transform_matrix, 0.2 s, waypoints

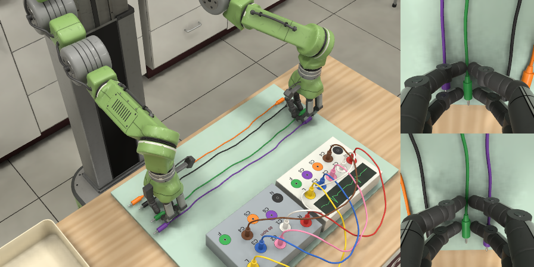R 549 -235 27, 0 1 -100, 100 0 0, 2, tips 18 -9 146, 18 9 146, -18 11 147, -18 -15 147. L 553 258 28, 0 -1 -100, -100 0 0, 0, tips 18 7 147, 18 -8 147, -18 -12 147, -18 15 148. Base. Camera 1128 -628 1082, -50 44 -75, 67 75 -1
right matrix: 0.000 1.000 0.000 0.549 1.000 0.000 0.014 -0.235 0.014 0.000 -1.000 0.027; gripper: 0.002; thumb: 0.018 -0.009 0.146; index: 0.018 0.009 0.146; middle: -0.018 0.011 0.147; ring: -0.018 -0.015 0.147
left matrix: 0.000 -1.000 0.001 0.553 -1.000 0.000 -0.013 0.258 0.013 -0.001 -1.000 0.028; gripper: 0.000; thumb: 0.018 0.007 0.147; index: 0.018 -0.008 0.147; middle: -0.018 -0.012 0.147; ring: -0.018 0.015 0.148
base: 0.000 0.000 0.000

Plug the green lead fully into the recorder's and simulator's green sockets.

right matrix: -0.002 1.000 -0.001 0.550 1.000 0.002 0.019 -0.235 0.019 -0.001 -1.000 0.024; gripper: 0.000; thumb: 0.018 -0.005 0.146; index: 0.018 0.004 0.146; middle: -0.018 0.013 0.147; ring: -0.018 -0.010 0.147
left matrix: -0.002 -1.000 0.003 0.555 -1.000 0.002 -0.019 0.258 0.019 -0.003 -1.000 0.024; thumb: 0.018 0.001 0.146; index: 0.018 -0.003 0.147; middle: -0.018 -0.013 0.147; ring: -0.018 0.007 0.147
